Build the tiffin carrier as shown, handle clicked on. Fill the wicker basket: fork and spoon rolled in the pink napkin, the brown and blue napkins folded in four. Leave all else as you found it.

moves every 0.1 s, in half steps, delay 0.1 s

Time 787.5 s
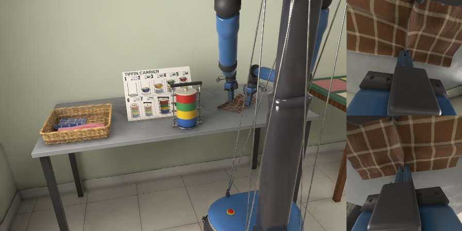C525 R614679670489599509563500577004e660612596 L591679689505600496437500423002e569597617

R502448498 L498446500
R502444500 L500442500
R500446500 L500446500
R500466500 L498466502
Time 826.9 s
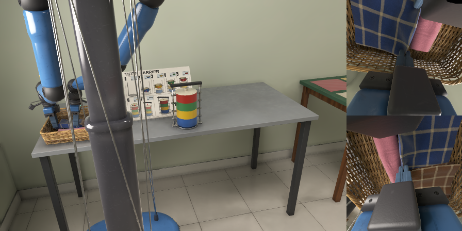C525 R356672605484599501484496599002e430580572 L328673602504600505516504401005e369597535

R491474511 L494472506
R493476514 L494474506
R495482510 L496480504
R496488504 L498486502
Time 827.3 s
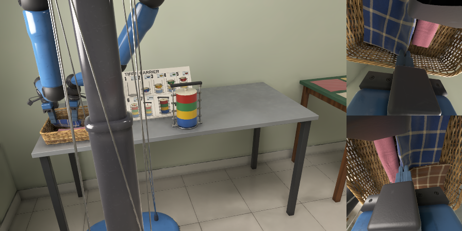C525 R354667607484599501484496599002e430580573 L326667603504600505516504401005e369597535

R498492502
hold
L500500500
hold
R500498500 L500498500
R500490502 L500490502
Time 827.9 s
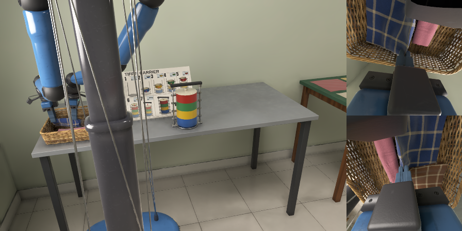C525 R354666608484599501484496599002e430580573 L326666604504600505516504401005e369597535

R498478504502500500500 L498478504
R496470508 L496468508502500500500
R493464512504500500500 L493464510504500500500
R487460515 L487462513504500500500
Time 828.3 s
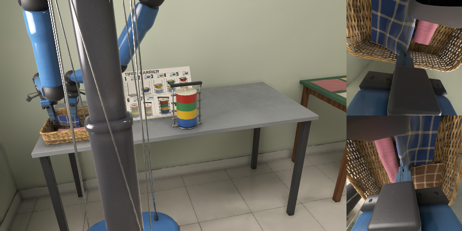C525 R353662609484599502484495599002e431580573 L326661605504600506516505401005e368597536

R481460517504500500500 L481458517504500500500
R481456521504500502500 L483456521504500500500
R487458523506500504500 L487458523506500500500
R492458526506500504500 L492458526506500500500
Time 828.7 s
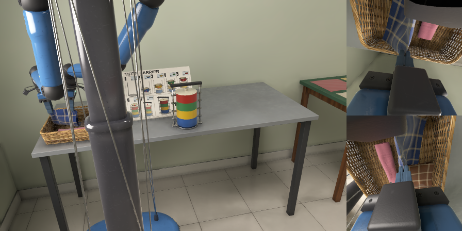C525 R350654612484599505484493598002e429579574 L323654607504600508516508402005e367597538

R496458526506500502500 L496456526506500500500
R498456528506500504500 L498456528506500500500
R500458528504498504500 L500458528504500500500
R500460530504498502500 L502460530504500502500
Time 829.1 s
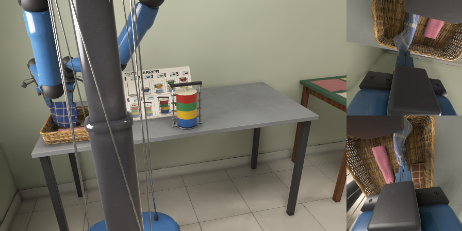C525 R349643618480598509485487598002e430579575 L321643614503599513516513402005e364596541

R502460532504500502500 L502462532506500502500
R502460532506500504500 L504460532506500500500
R504462530 L504460532
R506462532504500502500 L506462532504500500500
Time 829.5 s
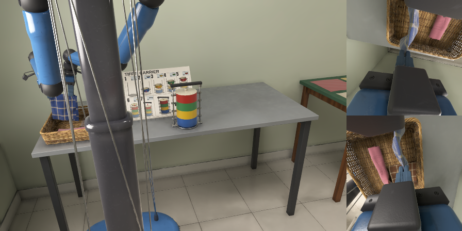C525 R349635624478597512484485598002e431579577 L321636620502599517515516403005e362595545

R504464534504500500500 L504464534506500500500
R504468532504500500500 L504468532
R502472530504500500500 L502472530504500500500
R500476526504500500500 L503478524
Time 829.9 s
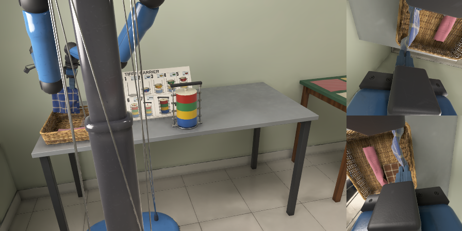C525 R350627632477596515484481597002e430577580 L323627628502598520516519403005e360594551

R501482520 L503482518502500500500
R501490510 L501490510
R502496502
L500498500
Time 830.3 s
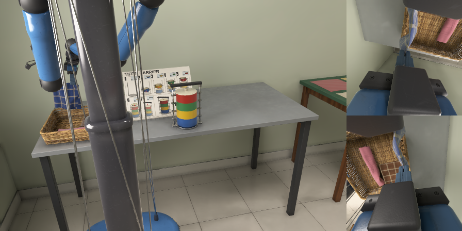C525 R350623637477596516484480597002e429576582 L323623632502598521515521403005e359593554

hold
hold
hold
hold
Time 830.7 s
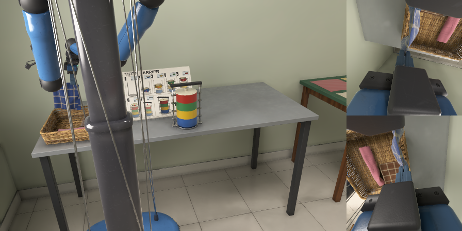C525 R350623637477596516484480597002e429576582 L323623632502598521515521403005e359593554

hold
hold
hold
hold
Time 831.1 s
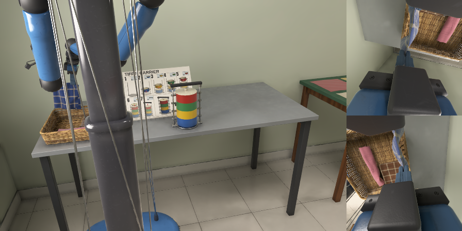C525 R350623637477596516484480597002e429576582 L323623632502598521515521403005e359593554

hold
hold
hold
hold
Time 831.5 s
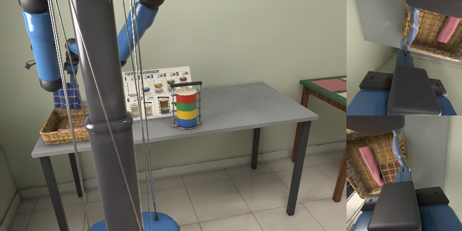C525 R350623637477596516484480597002e429576582 L323623632502598521515521403005e359593554

hold
hold
hold
hold
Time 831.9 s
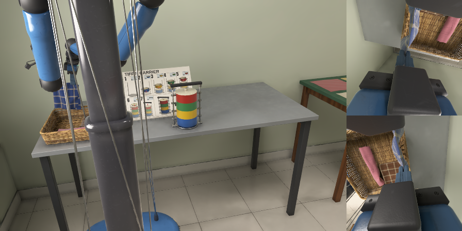C525 R350623637477596516484480597002e429576582 L323623632502598521515521403005e359593554

hold
hold
hold
hold
